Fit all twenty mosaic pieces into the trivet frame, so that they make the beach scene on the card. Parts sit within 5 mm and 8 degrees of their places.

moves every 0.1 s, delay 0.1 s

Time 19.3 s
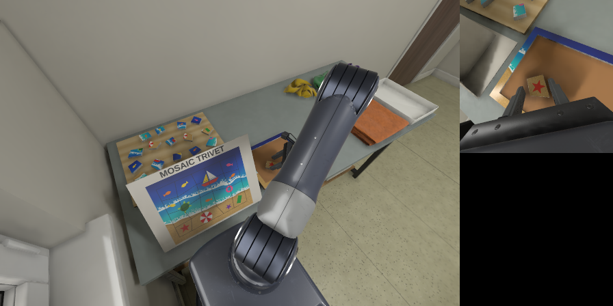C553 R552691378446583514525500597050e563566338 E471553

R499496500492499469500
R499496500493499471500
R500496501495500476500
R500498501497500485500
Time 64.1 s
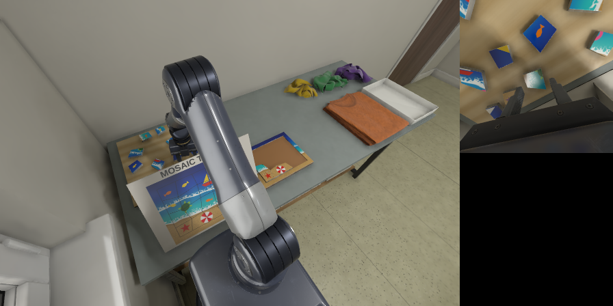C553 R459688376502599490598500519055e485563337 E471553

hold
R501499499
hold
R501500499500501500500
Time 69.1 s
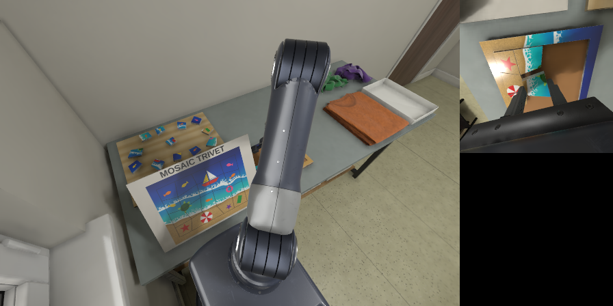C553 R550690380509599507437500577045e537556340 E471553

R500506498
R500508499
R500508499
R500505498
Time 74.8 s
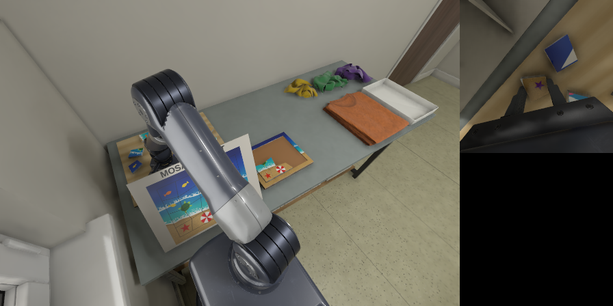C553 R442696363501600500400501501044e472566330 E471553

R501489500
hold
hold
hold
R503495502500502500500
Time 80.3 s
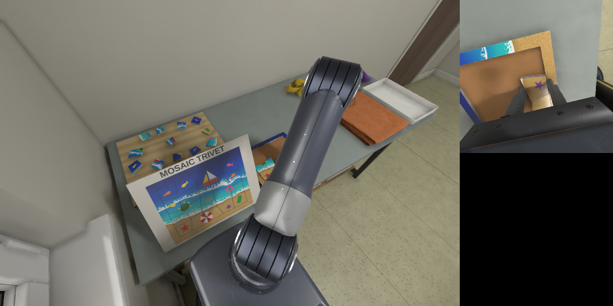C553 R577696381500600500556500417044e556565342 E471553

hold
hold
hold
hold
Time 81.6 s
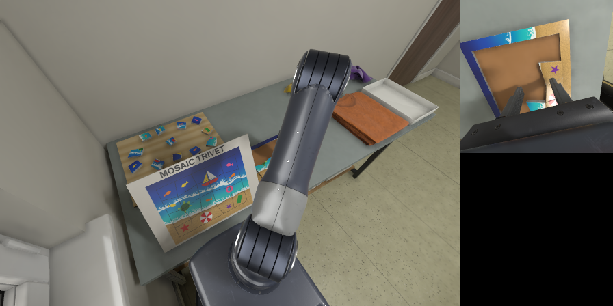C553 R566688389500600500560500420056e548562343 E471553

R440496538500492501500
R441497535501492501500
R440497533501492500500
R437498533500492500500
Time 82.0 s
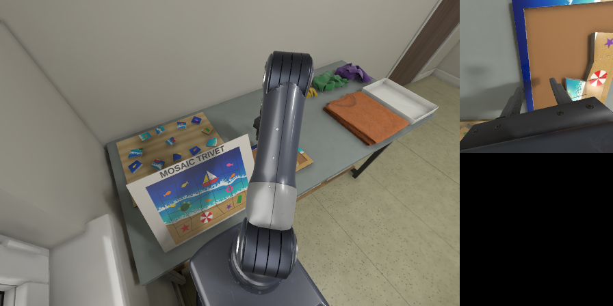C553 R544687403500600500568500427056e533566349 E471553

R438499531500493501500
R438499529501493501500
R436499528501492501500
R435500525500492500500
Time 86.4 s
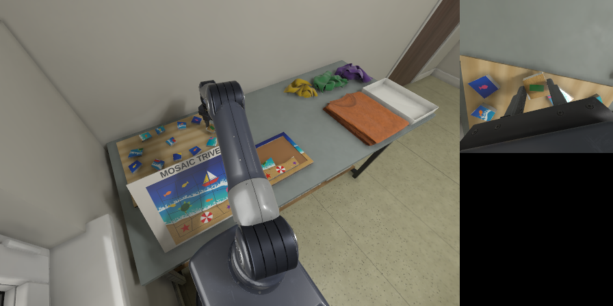C553 R485689430500600500584500445045e502588359 E471553

R558495475500509500500
R560496475500509500500
R561497475500509499500
R560497475500509499500
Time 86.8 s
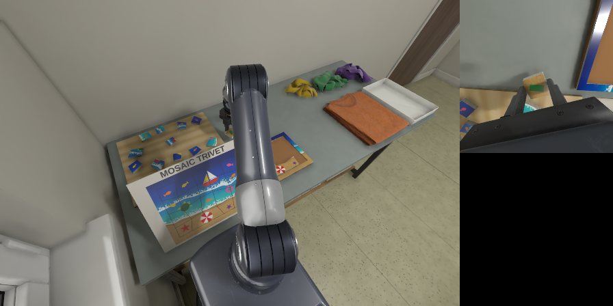C553 R510687420499600500575501434045e516575355 E471553

R561498474500509500500
R561498474500509500500
R559499475499509499500
R561499475499510499500
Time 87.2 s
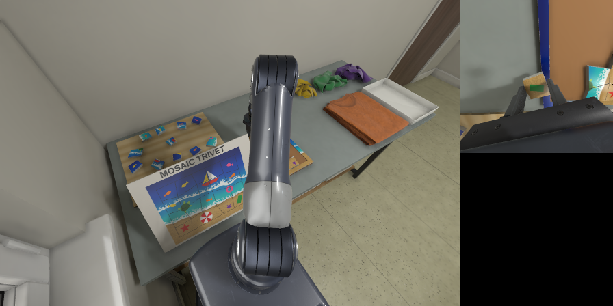C553 R536687409499600501566501425045e530567351 E471553

R560500475500509500500
R561500475500509500500
R560501475500509499500
R556502476500509499500
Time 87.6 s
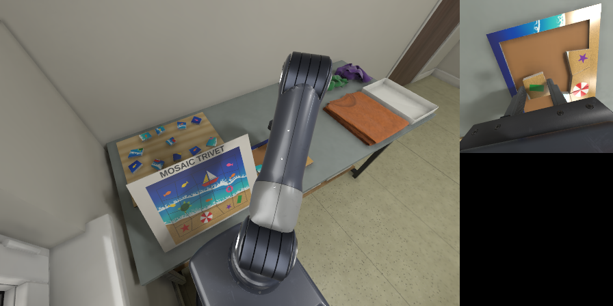C553 R562687398499600500554501416045e546565346 E471553

R550503478500508499500
R540504482500506500500
R524505489500504500500
R513507494
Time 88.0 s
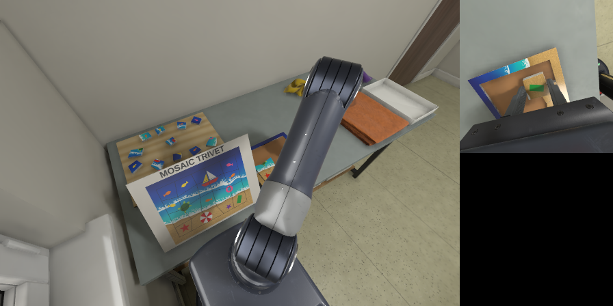C553 R582688390499600501545501411045e558566341 E471553

hold
R501501499
hold
hold
hold
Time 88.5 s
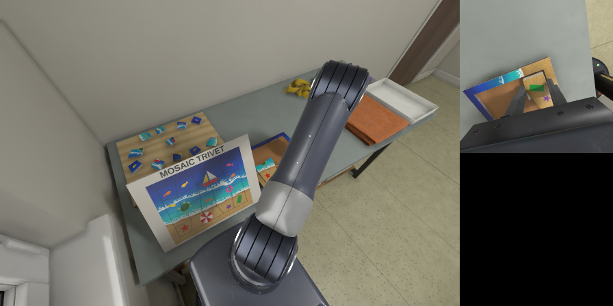C553 R587691387499600500543501410045e560567341 E471553

hold
R498499500
hold
hold
R499500499
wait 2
R500502499500501500500
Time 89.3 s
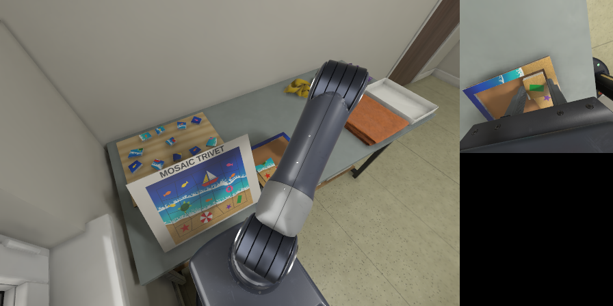C553 R587691387499600500543501410045e560567341 E471553

R500505499
R500506500
R500505500
R499503499
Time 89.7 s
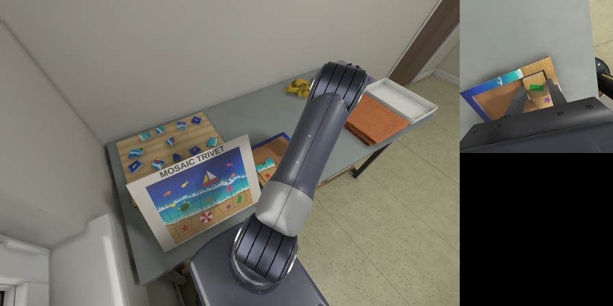C553 R587693388499600500542501409045e561568342 E471553

R498501498
R498502498
R499504499
R500504498
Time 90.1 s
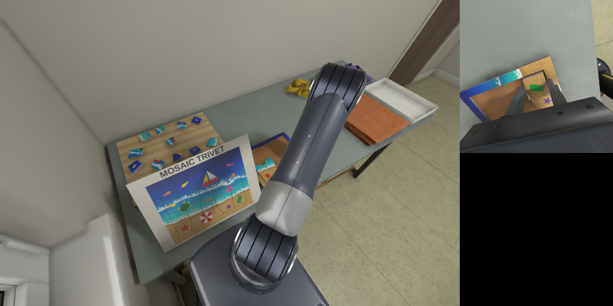C553 R586694387499600500542501409045e561569342 E471553

R500502497
R500501498
R500501499
hold
hold
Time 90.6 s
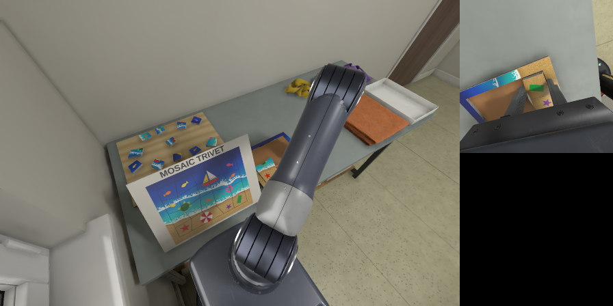C553 R586695387499600500542501409045e561570342 E471553

R500501499500500500514
R500501499500500500504
hold
hold
R500495500
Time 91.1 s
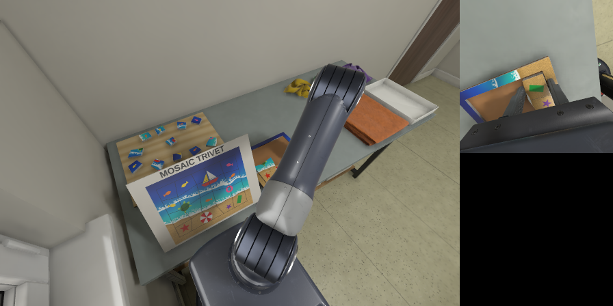C553 R586696386499600500542500409049e561570343 E471553

R500488500
R498485500500499500516
R495488501
R486492507501496499500
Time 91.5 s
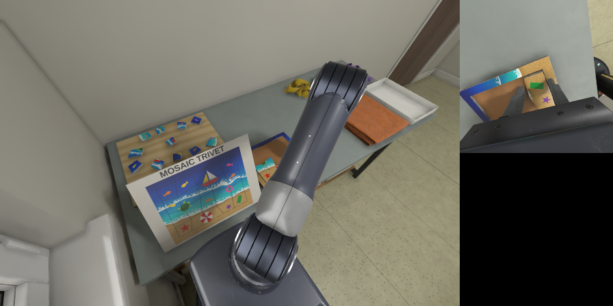C553 R586693387499600500542500409049e560567341 E471553

R473494515501492498500
R459495522501488497500
R448495526502485497500
R442496526503484497500
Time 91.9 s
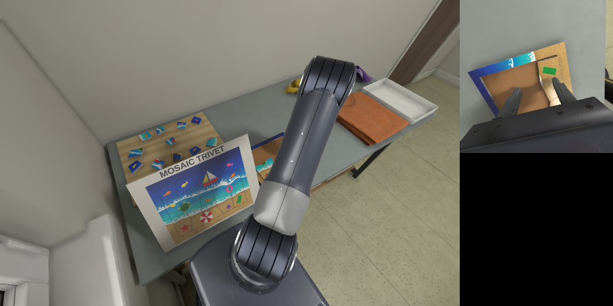C553 R575689393502600501552500415065e552565344 E471553

R440496525503484497500
R438497523503483497500
R437497521504483497500
R438497518504483497500
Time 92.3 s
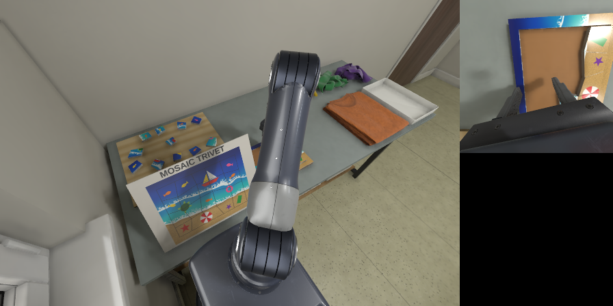C553 R549688404506600506572500431065e536564348 E471553

R436497516504483498500
R435498515504482498500
R434498513504482499500
R435498510504483499500
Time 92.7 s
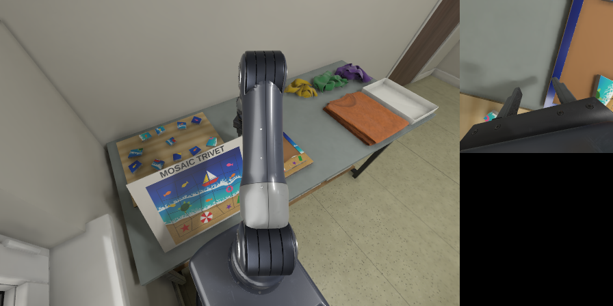C553 R521687412508599514588500452065e519565349 E471553

R435498509504483499500
R435498508504483499500
R436498507505483500500
R434499505505483500500
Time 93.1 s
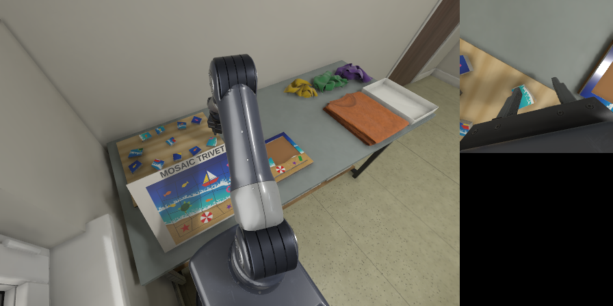C553 R493686417506598521597500476065e504567349 E471553

R435499504505483500500
R435500504504483500500
R436499504504483501500
R435500503505483501500
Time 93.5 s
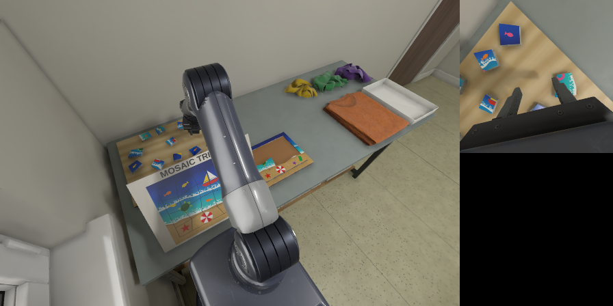C553 R467686419501596528600500499065e490572347 E471553

R434500502505483502500
R434500502504483502500
R437500502504483502500
R436501502505483502500
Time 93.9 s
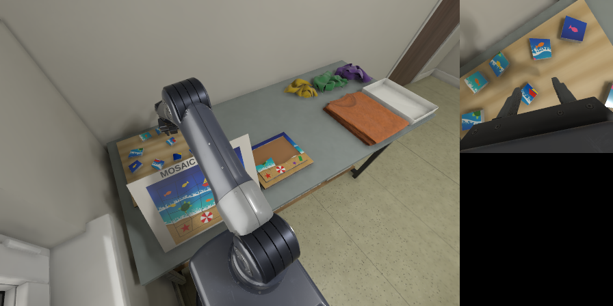C553 R435687421490594533596500528065e477581345 E471553

R437501502505483502500
R441502502504484503500
R450502503503487503500
R465503502502491502500
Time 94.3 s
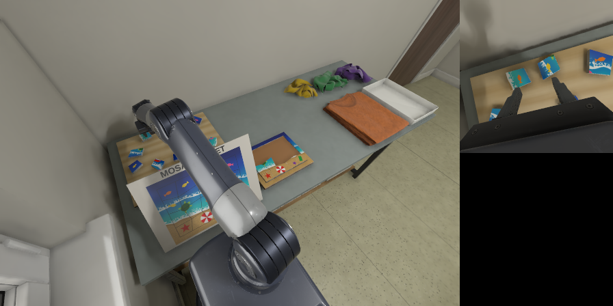C553 R407688422479591535586500551065e467595344 E471553

R481505501501494501500
R493504500
R498502500
hold
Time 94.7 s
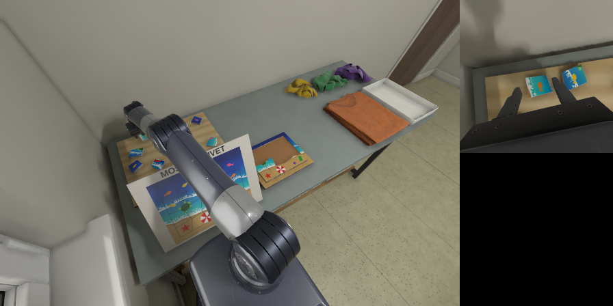C553 R396690423475590534581500559065e464606343 E471553

hold
R502499500
hold
R502499500
R503499500
R503498500
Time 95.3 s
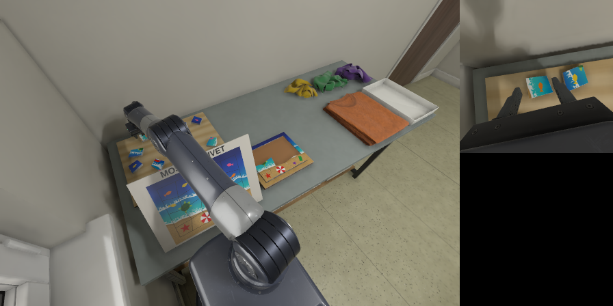C553 R396690423474590535581500559065e463607344 E471553

R502498500
hold
hold
R501504499
R501509499
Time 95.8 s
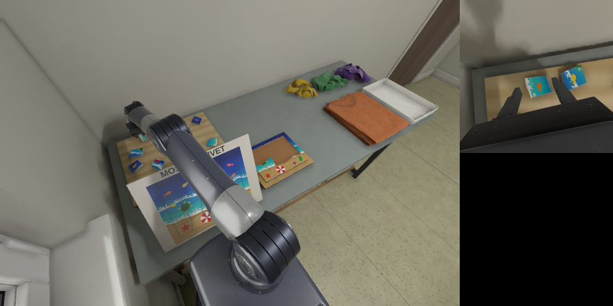C553 R397690423474590535581500559065e464606344 E471553

R501514500
R501515500
R501509499
R501502499
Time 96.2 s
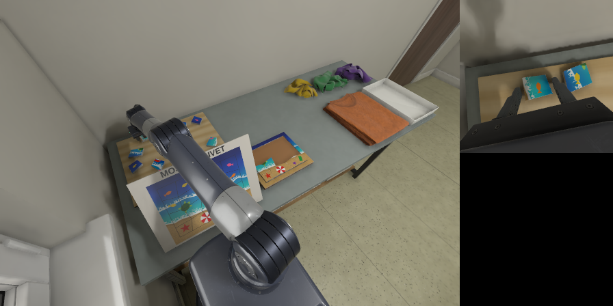C553 R397696423474590534581500559065e463611344 E471553

hold
R501499500500500500484
hold
hold
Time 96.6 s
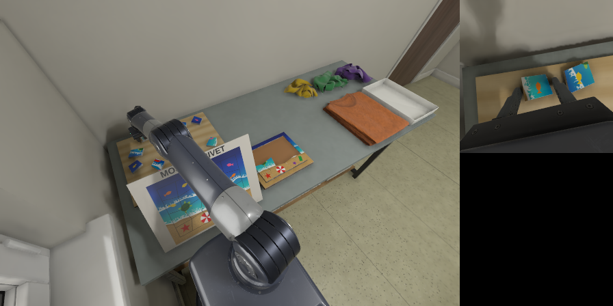C553 R397697423474590535581500559062e463611344 E471553

hold
R501498499
R501491499500500501493
R501485500501500501504
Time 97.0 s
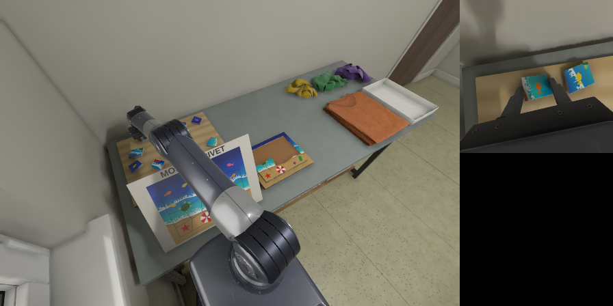C553 R397697423474590534581500559054e463611344 E471553

R502487500
hold
hold
hold
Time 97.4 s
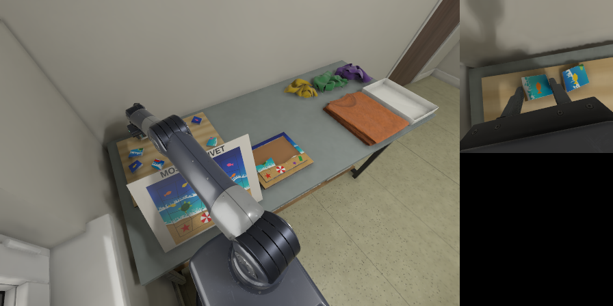C553 R397692423474590535581500559054e464607344 E471553

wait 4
R500499499
hold
hold
hold
R505493499
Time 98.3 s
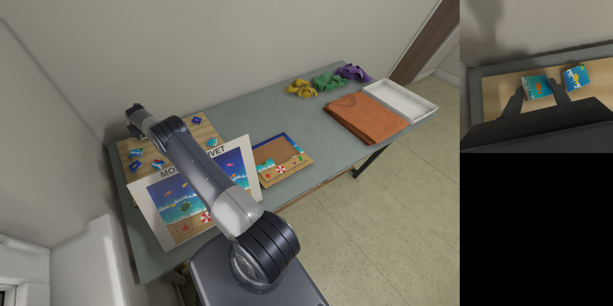C553 R397693423474590535581500559054e464607344 E471553

R511488499
R526487500
R542492499
R557494499499500500500
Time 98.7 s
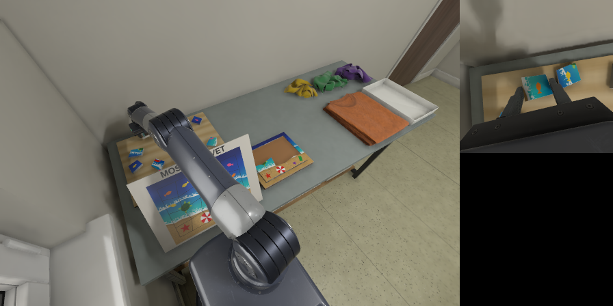C553 R400690423474590535581500559054e466599344 E471553

R567496499
R572497499
R569500498
R562502498
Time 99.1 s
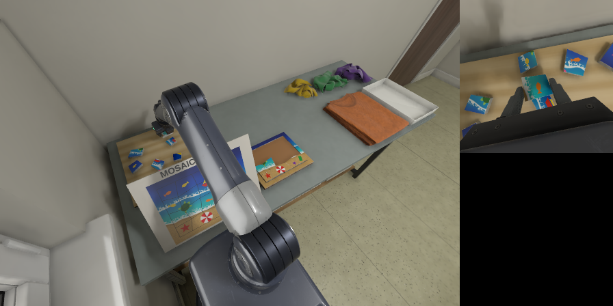C553 R429688423473590535580501559054e479582346 E471553

R550504499
R531508499
R516511499
R506513499
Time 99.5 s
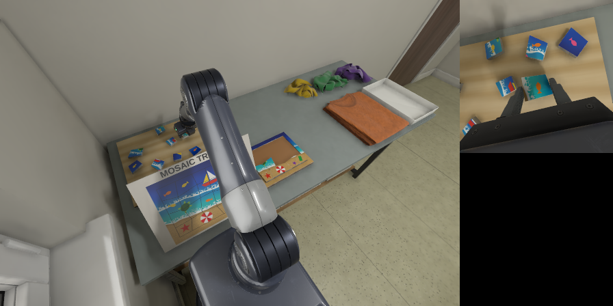C553 R450690422473590535580501559054e490576349 E471553

R502514499
R501511499
R500506499
R500503500
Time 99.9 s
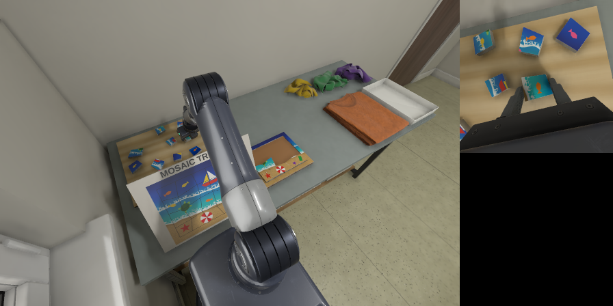C553 R452696422474590534580501559054e490579351 E471553

hold
R501499499
hold
R501499499500500500514
R501499500500500500504
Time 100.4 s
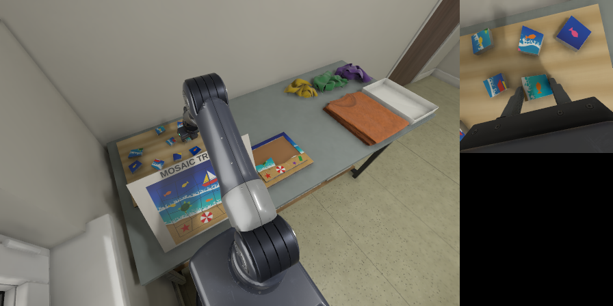C553 R452697422474590535580501559054e489580351 E471553

R500498500
R500492499
R500485499500500500506
R501487499499500499500
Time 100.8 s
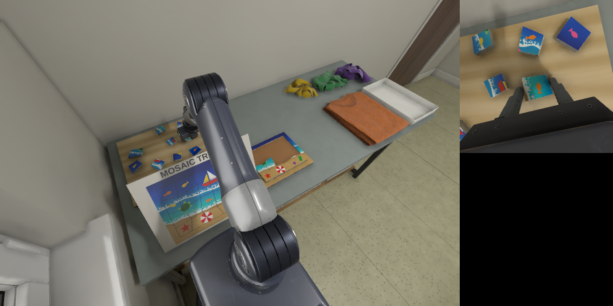C553 R452696422474590534580501559058e490579351 E471553

R501492500496500496500
R500495500489500492500
R500495500483500488500
R501494499481500486500
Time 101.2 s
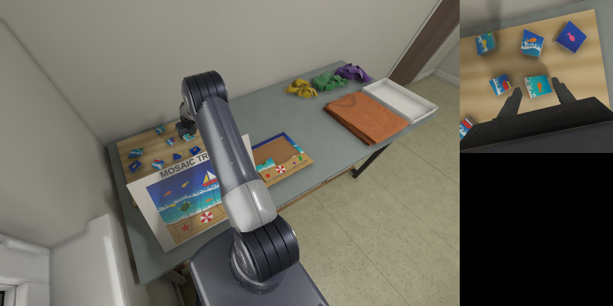C553 R452691422479594527580501559064e489578350 E471553

R501495499481499486500
R501497498487499490500
R502500498493500494500
hold
